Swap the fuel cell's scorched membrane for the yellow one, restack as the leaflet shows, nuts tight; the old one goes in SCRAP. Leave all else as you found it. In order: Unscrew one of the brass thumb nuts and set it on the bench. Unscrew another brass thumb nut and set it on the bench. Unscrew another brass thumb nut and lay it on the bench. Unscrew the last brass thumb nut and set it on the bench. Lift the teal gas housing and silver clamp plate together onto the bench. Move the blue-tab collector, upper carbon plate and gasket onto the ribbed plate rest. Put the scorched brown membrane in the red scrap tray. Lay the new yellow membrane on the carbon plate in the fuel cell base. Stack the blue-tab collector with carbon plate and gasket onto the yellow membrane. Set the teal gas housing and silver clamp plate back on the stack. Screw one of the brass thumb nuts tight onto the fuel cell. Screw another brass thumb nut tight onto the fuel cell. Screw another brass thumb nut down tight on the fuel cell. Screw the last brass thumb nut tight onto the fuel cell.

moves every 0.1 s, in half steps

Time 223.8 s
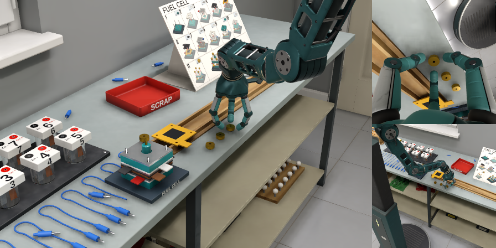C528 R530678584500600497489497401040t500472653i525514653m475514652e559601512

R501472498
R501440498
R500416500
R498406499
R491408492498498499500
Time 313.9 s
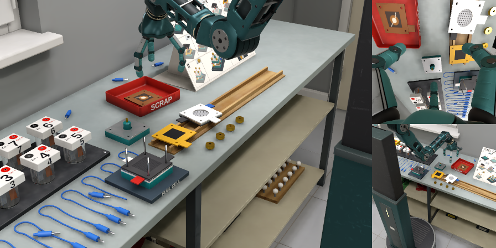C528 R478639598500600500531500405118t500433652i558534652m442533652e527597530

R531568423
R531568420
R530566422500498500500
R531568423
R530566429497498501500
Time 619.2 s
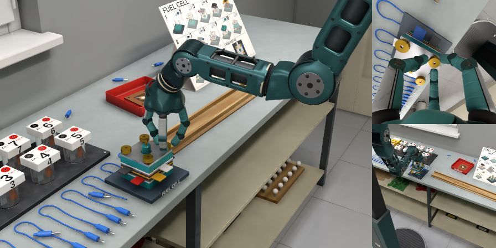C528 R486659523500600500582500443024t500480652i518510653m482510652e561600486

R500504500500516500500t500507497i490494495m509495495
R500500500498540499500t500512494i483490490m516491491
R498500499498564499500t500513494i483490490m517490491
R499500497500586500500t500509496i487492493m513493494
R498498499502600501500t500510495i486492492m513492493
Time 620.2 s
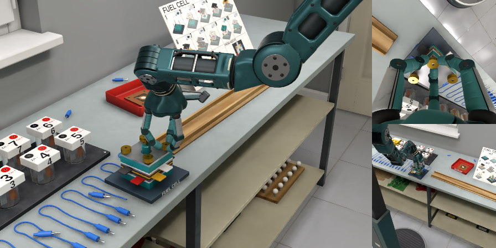C528 R486659522499600500464500407019t500480652i514508651m486508651e541591488

R498502503499606502500t500517491i484490490
R499500506499606502500i486491492m518489489
R501498503497606501500i484490491m517490490
R500498500496608502500
R502498497494606501500t500516492i481488488m515491491
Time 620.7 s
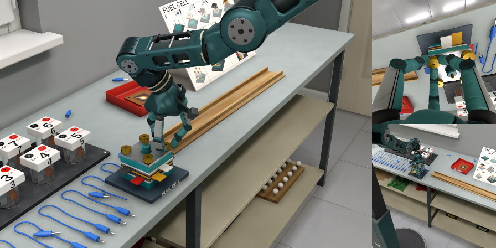C528 R486660523497600502402498478019t500481651i515509652m486508650e527576498

R501498498496604502500t500513494i485490491m512492493
R500498500496606502500t500515493i483489489m515490490
R501500498496604502500t500517492i483489489m516489490
R502500501497594501500t500513494i487491492m514490492
R502498501496578500500t500515493i485490491m517489490
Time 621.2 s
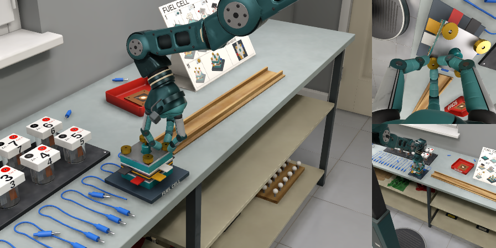C528 R486660523497600502427496569019t500481651i514508651m484509651e528573506

R502500504497554501500i485490491m520487488
R500502504500526500500i484489489m522485485
Ri483489489m521486486
Ri482489489m520487487
R502500501500500500500i483489489m520487488
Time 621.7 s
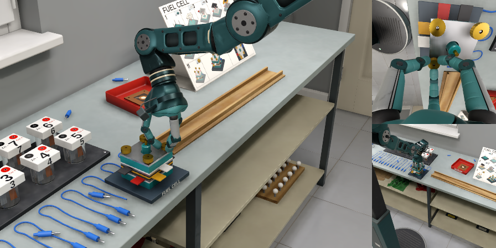C528 R486659523498600501453498588018t500483651i514508651m484509651e532577507

Rm520487488
Rm520487488
Rt500524486i470482476m532480475
R499502502t500536472i457475454m544474452
R499504502500508500500t500539469i455474449m546473447
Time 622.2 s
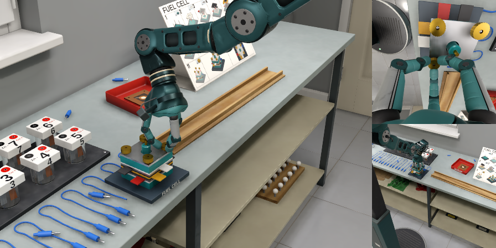C528 R486660523498600501453498588017t500484650i514508651m484509651e532576507

R499502502500522500500
R499502502500530500500
R501502503498534499500
R501502503497536501500
R499502502500536500500
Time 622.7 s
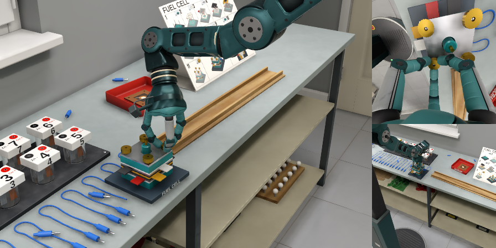C528 R486660523498600501480499598017t500484650i514508650m484509650e536580507

R502500501500528500500
hold
hold
R500502500500518500500
R500502500500530500500
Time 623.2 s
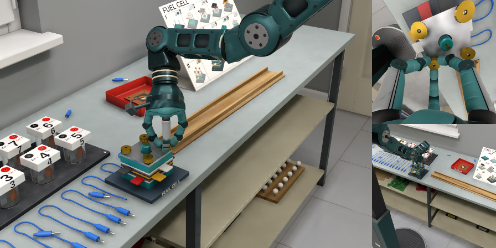C528 R486660523499600501493499600017t500484650i514508650m484509651e539583506

R502500501498522499500
hold
hold
R502502501500516500500
R502502501500530500500
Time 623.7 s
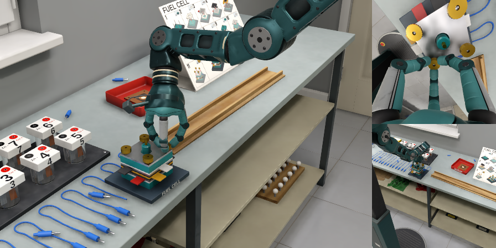C528 R486660523499600500509500600017t500484650i514508650m484509651e541585505

R502500501500522500500
hold
hold
R502502501500518500500
R502502501500530500500
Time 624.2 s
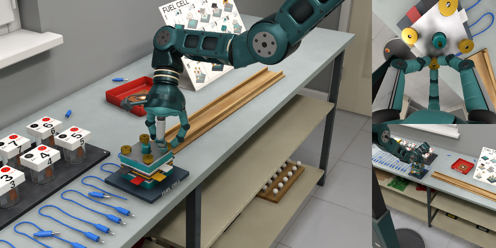C528 R486660523499600501522500598017t500484650i514508650m485509651e543587504

R502500501498522499500
hold
R500502500500504500500t499537470i455475449m546473446
Ri455476450m546473446
Ri455476450m546473446
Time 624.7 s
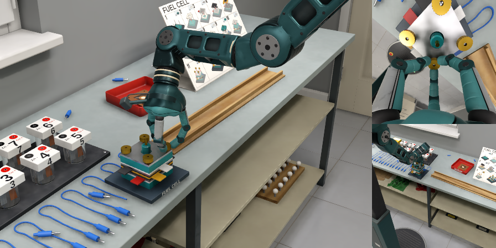C528 R486660523499600500527500596017t500484650i514508650m484509650e544588503

R502500501500504500500i455476450
R502500501498516499500i455476450
R502502501498528499500t499537471i455476450
R502500501500522500500t499537471i455476450
Rt499537471i455476450
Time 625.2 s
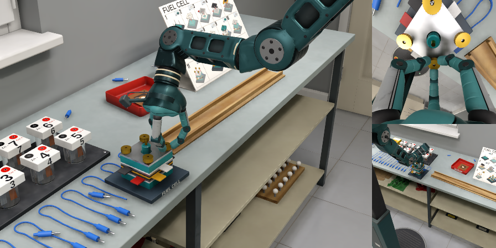C528 R486660523499600500539500592017t500484650i514508650m485509650e546590502

Rt499537471i455476450
Rt499537471i455476450
R500500500500506500500t499537471i455476450
R500500500500518500500t499537471i455476450
R502500501500528500500t499537471i455476450
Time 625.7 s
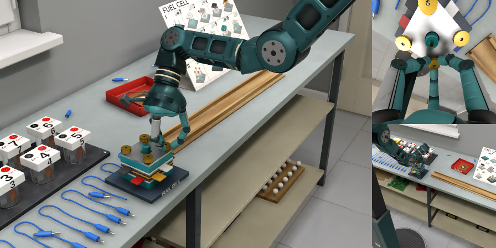C528 R486660523500600500546500589017t500484650i514508650m485509650e547590502

R502500501498522499500t499537471i455476450
Rt499537471i455476450
Rt499537471i455476450
Rt499537471i455476450m546473445
R501500498500504500500t499537471i455476450
R501502498500516500500t499537471i455476450
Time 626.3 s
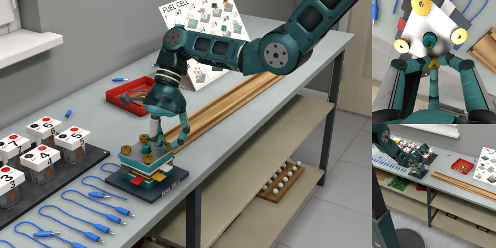C528 R486660523500600500553500585017t500484650i514508650m484509650e549591501

R502500501500528500500t499537471i455476450
R503500499500522500500t499537471i455477450
R501502498500510500500t499537471i455477450
Rt499537471i454477450
Rt499537471i454477450
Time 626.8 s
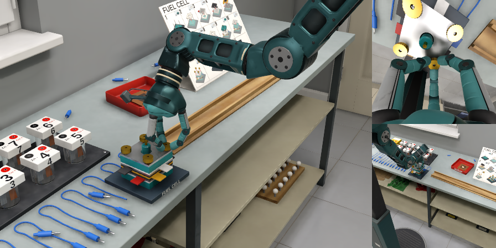C528 R486660523500600500562500579017t500484650i514508650m485509650e551593499

R500500500500506500500t499537471i454477450
R500500500500518500500t499537471i454477450
R501500498500528500500t499537471i455477450m546474444
R501500498500522500500t499537471i455477450
Rt499537471i454477450
